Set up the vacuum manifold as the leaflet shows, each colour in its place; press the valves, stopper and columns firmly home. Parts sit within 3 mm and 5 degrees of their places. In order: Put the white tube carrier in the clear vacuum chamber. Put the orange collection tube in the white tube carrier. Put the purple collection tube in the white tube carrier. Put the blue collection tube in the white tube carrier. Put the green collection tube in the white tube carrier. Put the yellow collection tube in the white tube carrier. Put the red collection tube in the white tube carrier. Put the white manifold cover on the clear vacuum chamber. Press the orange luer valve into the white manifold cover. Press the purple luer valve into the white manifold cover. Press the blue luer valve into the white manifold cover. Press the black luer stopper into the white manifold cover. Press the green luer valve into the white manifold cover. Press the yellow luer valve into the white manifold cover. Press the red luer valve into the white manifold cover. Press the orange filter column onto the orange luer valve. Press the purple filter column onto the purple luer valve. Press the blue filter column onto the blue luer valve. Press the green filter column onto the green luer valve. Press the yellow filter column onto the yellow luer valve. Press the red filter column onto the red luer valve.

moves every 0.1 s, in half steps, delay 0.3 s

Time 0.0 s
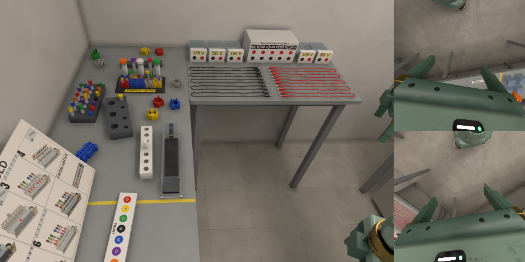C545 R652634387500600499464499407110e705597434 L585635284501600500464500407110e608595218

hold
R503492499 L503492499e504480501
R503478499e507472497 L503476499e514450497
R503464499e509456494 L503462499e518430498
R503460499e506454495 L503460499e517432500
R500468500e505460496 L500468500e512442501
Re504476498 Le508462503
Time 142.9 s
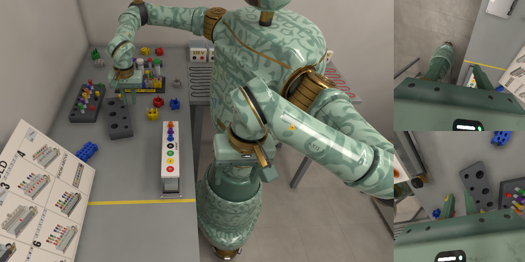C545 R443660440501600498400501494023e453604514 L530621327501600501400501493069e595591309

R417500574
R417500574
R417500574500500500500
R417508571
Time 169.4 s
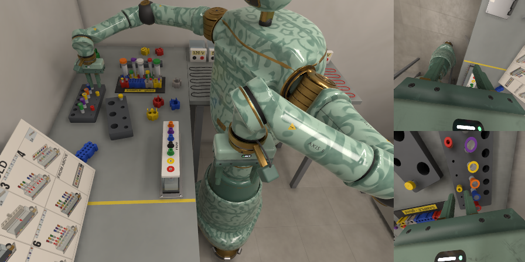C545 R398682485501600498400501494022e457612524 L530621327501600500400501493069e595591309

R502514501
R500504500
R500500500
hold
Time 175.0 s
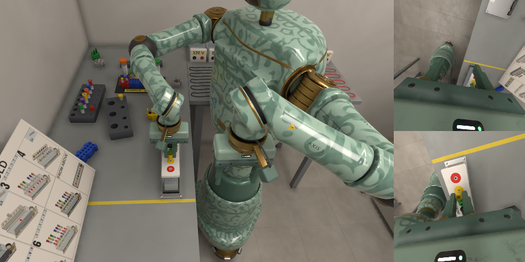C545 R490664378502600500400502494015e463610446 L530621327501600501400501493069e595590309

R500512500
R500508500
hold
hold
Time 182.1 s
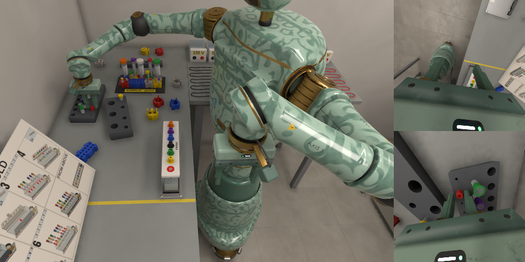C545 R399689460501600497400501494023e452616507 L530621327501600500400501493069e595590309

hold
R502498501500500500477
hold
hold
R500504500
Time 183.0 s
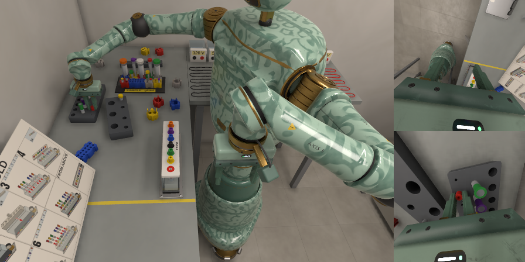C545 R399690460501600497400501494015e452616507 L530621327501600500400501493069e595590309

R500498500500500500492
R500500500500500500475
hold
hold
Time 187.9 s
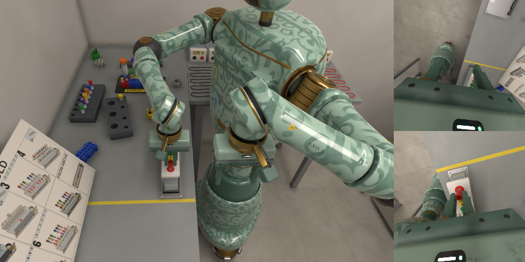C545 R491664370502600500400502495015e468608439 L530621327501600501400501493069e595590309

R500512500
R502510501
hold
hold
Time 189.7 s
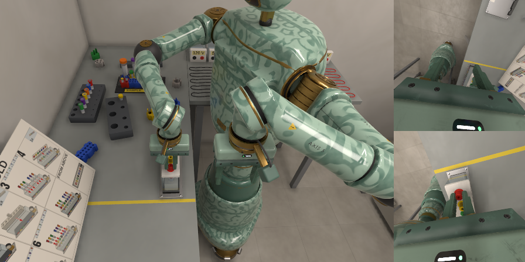C545 R491669370502600499400502495015e468611439 L530621327501600501400501493069e595591309

hold
R500500500500500500500
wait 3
R500500500500500500510
R500500500500500500508
hold
hold
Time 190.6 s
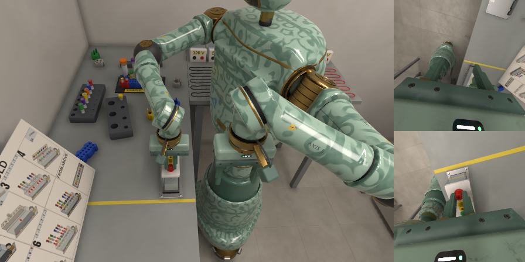C545 R491669370502600499400502495017e468610439 L530621327501600500400501493069e595590309

R502498501
R501486503
R499470504500498500500
R486458520
R468452539
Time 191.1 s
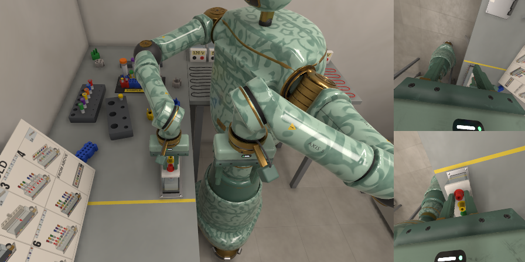C545 R491669370502600500400502495023e468610439 L530621327501600500400501493069e595590309

R449466560
R433486575
R428500584
R428502584
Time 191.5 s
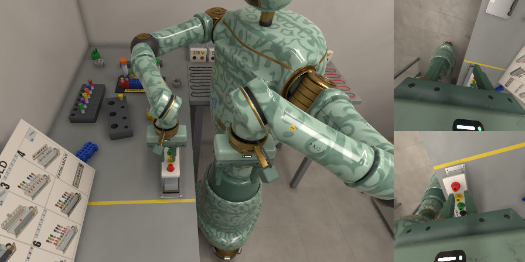C545 R486660375501600499400501494023e462604447 L530621326501600501400501493069e595590309

R426500585e466502591
R426500585
R426502585
R428502584
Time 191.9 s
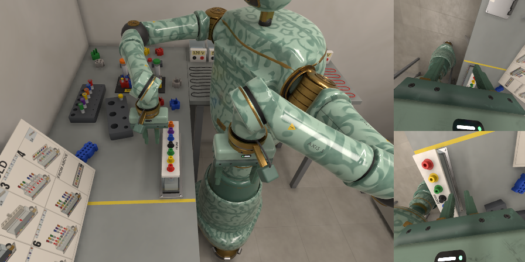C545 R471660392502600499400502494023e453604466 L530621327501600501400501493069e595590309

R428502584
R428502584
R428500584
R428500584
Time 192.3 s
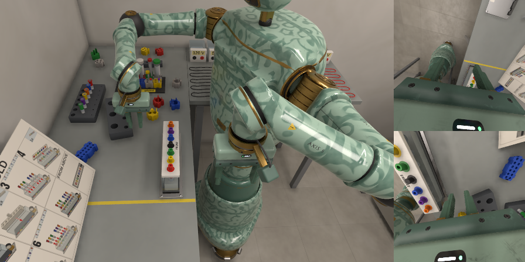C545 R455660410502600499400502494023e449603485 L530621327501600501400501493069e595590309

R428502584
R429502582
R428500584
R429500582
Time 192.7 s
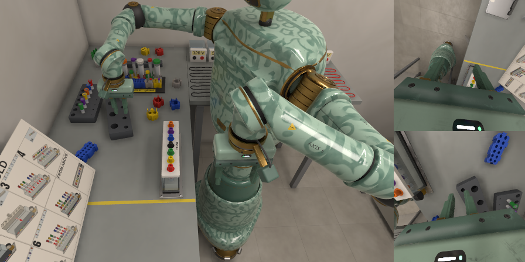C545 R438660427502600499400502494023e450602501 L530621327501600501400501493069e595590309

R428500584
R429500582
R428502584
R428502584
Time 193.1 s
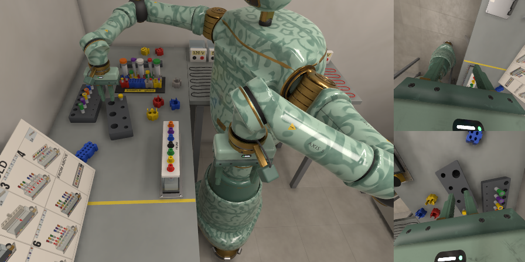C545 R422660445502600498400502494023e452601512 L530621327501600501400501493069e595590309

R428500584
R429502582
R431512579
R436526575
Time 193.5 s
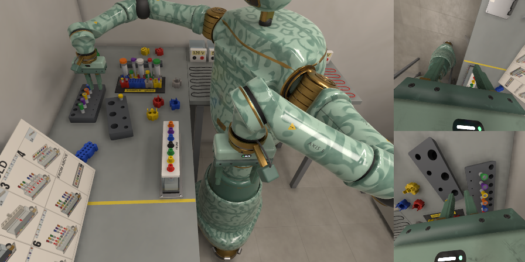C545 R406661462502600498400502494023e454601518 L530621327501600500400501493069e595590309

R450552558502498501500
R472572534
R488568514
R496546502
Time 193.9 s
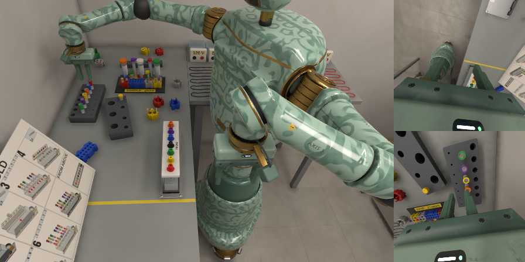C545 R391665478501600498400501494023e453604516 L530621327501600500400501493069e595590309

R501522498
R502508497
hold
hold
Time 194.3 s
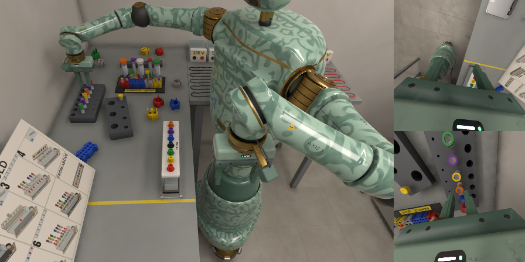C545 R389677481501600498400501493023e452609513 L530621327501600500400501493069e595590309

hold
hold
R500508500500502500505
R498518499498502499500
R498528499
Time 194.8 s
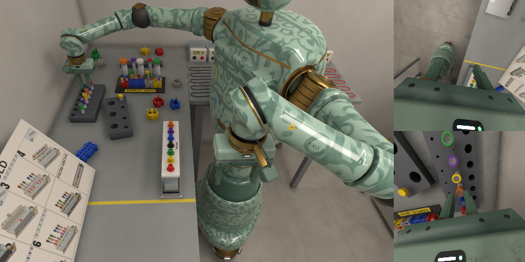C545 R389678481501600498400501493023e452609513 L530621327501600500400501493069e595590309

R500530500
R500524500
R500516500
R501510498
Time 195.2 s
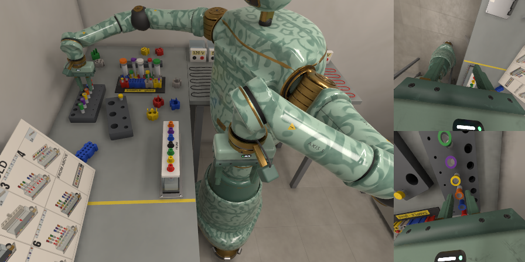C545 R388683481502600498400501494028e452612511 L530621327501600500400501493069e595590309

hold
hold
hold
R501498503499500502472
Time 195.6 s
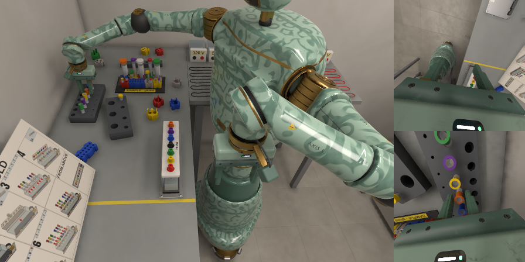C545 R388686480501600498400501494028e452613511 L530621327501600500400501493069e595590309

hold
R502498501500500500500
hold
hold
hold
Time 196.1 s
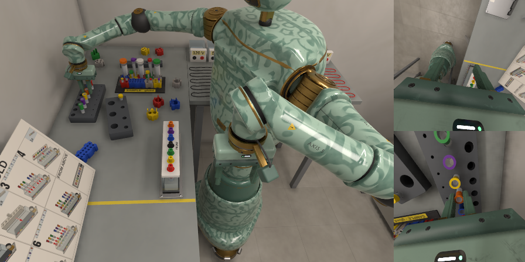C545 R388686481501600497400501494018e452613511 L530621327501600500400501493069e595590309

R500490500
R500472500
R500446500
R502424501
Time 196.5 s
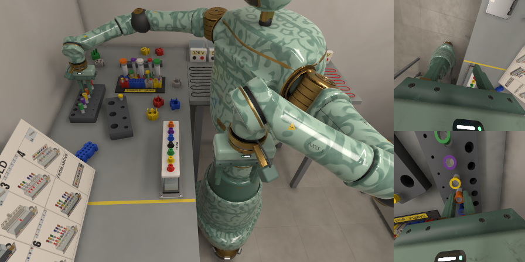C545 R388685481501600497400501494018e452613511 L530621327501600500400501493069e595590309

R502412501
R500408500
R506406495
R519402486
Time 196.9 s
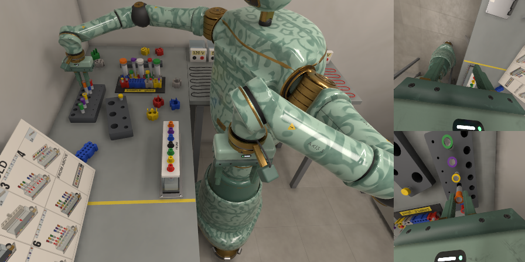C545 R388670481501600497400500494018e453606514 L530621327501600500400501493069e595590309

R543418474
R570444456
R588468444
R593482440
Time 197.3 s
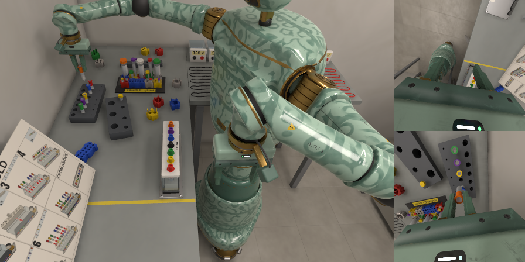C545 R393651478501600497400500494018e454596518 L530621327501600500400501493069e595590309

R596490438
R599492437
R599492437500502500500
R596492438
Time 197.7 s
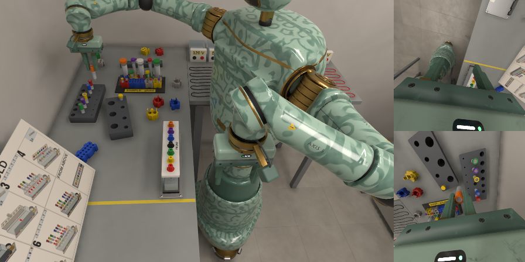C545 R412646466500600498400500494018e457595524 L530621327501600501400501493069e595590309

R596492435
R599492435
R598492436
R598492436
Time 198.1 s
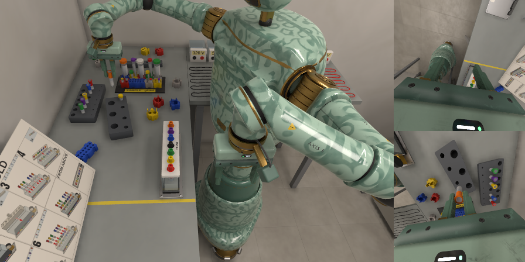C545 R433644453500600499400500494018e456594523 L530621327501600500400501493069e595590309

R598492436
R598492436
R598492436
R600492436
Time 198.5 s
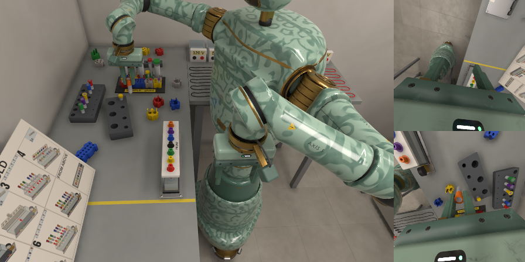C545 R454642441500600499400500494018e453593513 L530621327501600500400501493069e595590309

R599492437
R600494436
R585512444
R562544460
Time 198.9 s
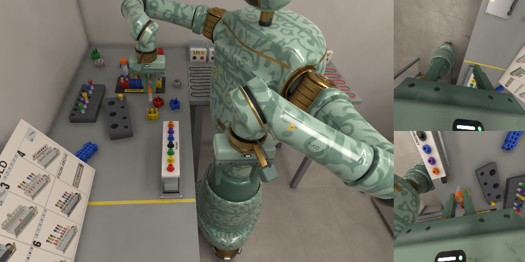C545 R474640428500600500400500494018e450592496 L530621327501600500400501493069e595590309

R536560479
R516552491
R504532498
hold
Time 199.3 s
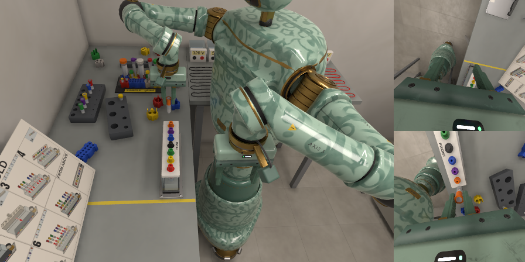C545 R488648420500600500400500494018e450597482 L530621326501600500400501493069e595590309

hold
hold
R502500501
hold
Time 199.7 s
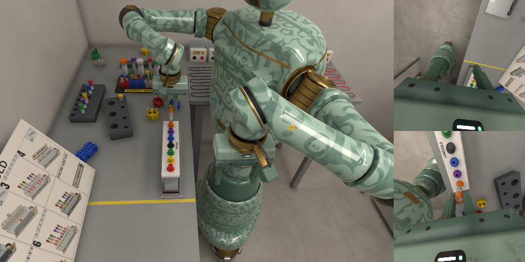C545 R488652419501600499400501494018e449600481 L530621327501600500400501493069e595590309

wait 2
R499500502
R498502503
R499506502
R500510500
R500512500
R502514501
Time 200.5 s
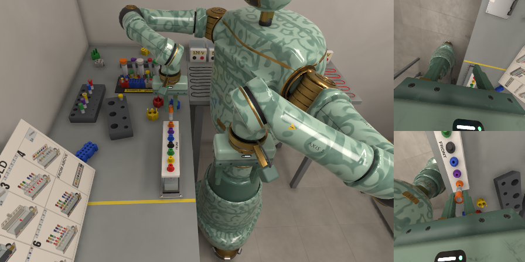C545 R488653420501600499400501494018e449600482 L530621327501600500400501493069e595590309

hold
hold
hold
R500506500
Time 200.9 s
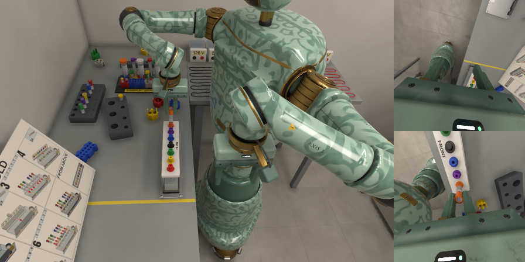C545 R488655420501600499400501494018e449602482 L530621327501600500400501493069e595590309

R500514500
R500516500
R501522503
hold
hold
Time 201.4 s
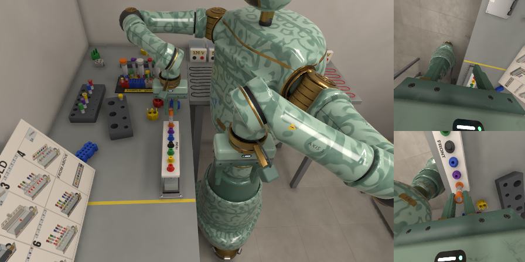C545 R488656420500600499400500494018e449602482 L530621327501600500400501493069e595590309

R499510502
R499504502
R499502502
hold
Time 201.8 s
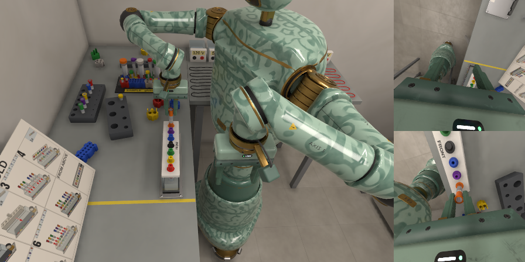C545 R488656420500600499400500494018e449602482 L530621327501600500400501493069e595591309

hold
R501502503502500501510
hold
hold
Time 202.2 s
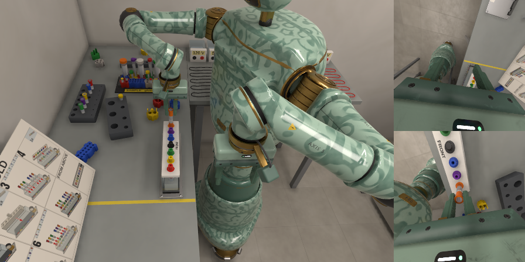C545 R488656420501600499400501494018e449602482 L530621327501600500400501493069e595590309

hold
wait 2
R500490500
R500472500
R492454504
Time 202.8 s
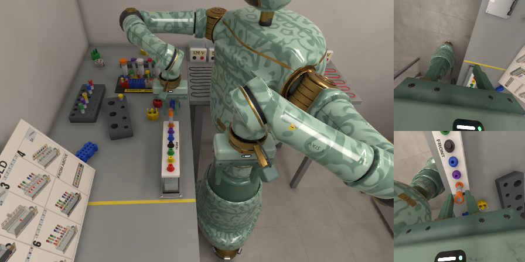C545 R488656420500600500400500494028e449602482 L530621327501600500400501493069e595590309

R478442511
R452454523
R423486537
R408510546
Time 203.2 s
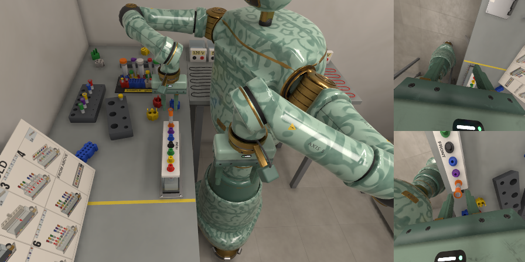C545 R486648421500600500400500494028e449597484 L530621326501600501400501493069e595590309

R404516548
R401516548
R402516547
R405518546
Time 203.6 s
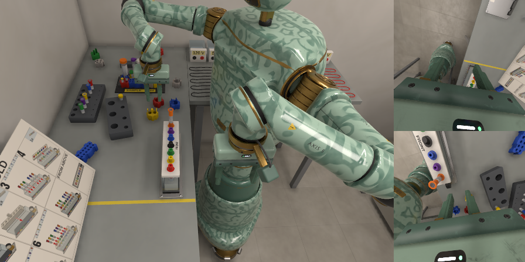C545 R468647429501600499400501494028e450595500 L530621327501600501400501493069e595591309

R404518548
R402516547
R402516547
R405518546
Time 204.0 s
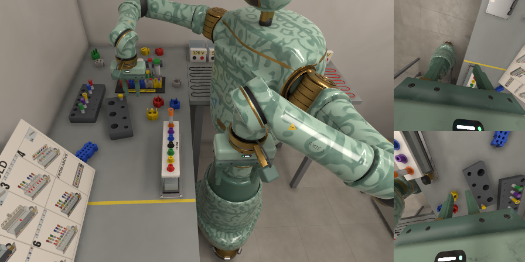C545 R447651438501600499400501494028e452597511 L530621327501600501400501493069e595590309

R405518546
R405516546
R404516548
R405516546502498501500
